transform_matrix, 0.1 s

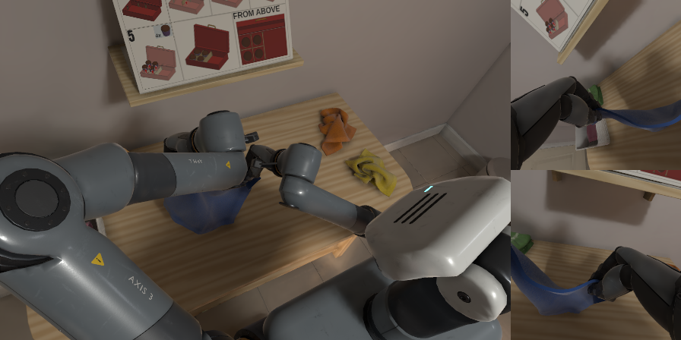R 494 -47 1023, 9 41 -91, 94 -33 -6, 0, tips 17 37 124, 24 50 125, 6 52 126, -13 48 121. L 511 106 1110, -9 23 -97, -98 -22 4, 0, tips 16 -45 123, 24 -54 126, 6 -53 126, -13 -47 121. Base. Camera 66 227 1757, 48 -34 -81, -46 -88 10
right matrix: 0.319 0.944 0.088 0.494 0.852 -0.326 0.410 -0.047 0.416 -0.056 -0.908 1.023; gripper: 0.000; thumb: 0.017 0.037 0.124; index: 0.024 0.050 0.125; middle: 0.006 0.052 0.126; ring: -0.013 0.048 0.121
left matrix: 0.199 -0.976 -0.094 0.511 -0.950 -0.215 0.227 0.106 -0.242 0.044 -0.969 1.110; gripper: 0.000; thumb: 0.016 -0.045 0.123; index: 0.024 -0.054 0.126; middle: 0.006 -0.053 0.126; ring: -0.013 -0.047 0.121
base: 0.000 0.000 0.000

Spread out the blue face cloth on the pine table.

right matrix: 0.262 0.965 0.030 0.488 0.905 -0.256 0.340 -0.049 0.335 -0.062 -0.940 1.029; thumb: 0.022 0.076 0.104; index: 0.022 0.027 0.113; middle: 0.006 0.037 0.118; ring: -0.012 0.049 0.121
left matrix: 0.150 -0.986 -0.078 0.503 -0.971 -0.161 0.175 0.114 -0.185 0.050 -0.981 1.098; thumb: 0.022 -0.080 0.103; index: 0.022 -0.028 0.114; middle: 0.006 -0.040 0.119
